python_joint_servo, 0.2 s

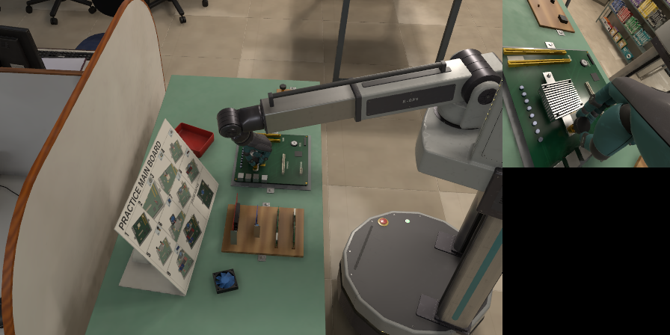R joints -33 82 243 -12 -113 158, 605 305 65, 4 5 -100, -59 -80 -7, 13, tips 6 33 120, 25 61 122, 7 62 122, -8 29 64, -17 31 56. Torso joints 688. Base. Camera 96 1384 1228, 31 -63 -71, -90 -44 0
arm.servo_j([-0.576, 1.439, 0.243, -0.209, -1.978, 2.752])
arm.gripper.move(0.013)
arm.move_thumb(0.006, 0.033, 0.120)
arm.move_index(0.025, 0.061, 0.122)
arm.move_middle(0.007, 0.062, 0.122)
arm.move_ring(-0.008, 0.029, 0.064)
arm.move_little(-0.017, 0.031, 0.056)
torso.move(0.688)
base.move(0.000, 0.000, 0.000)

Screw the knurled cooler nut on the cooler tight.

arm.servo_j([-0.573, 1.441, 0.243, -0.206, -1.976, 2.754])
arm.gripper.move(0.012)
arm.move_thumb(0.005, 0.033, 0.120)
arm.move_little(-0.016, 0.031, 0.056)
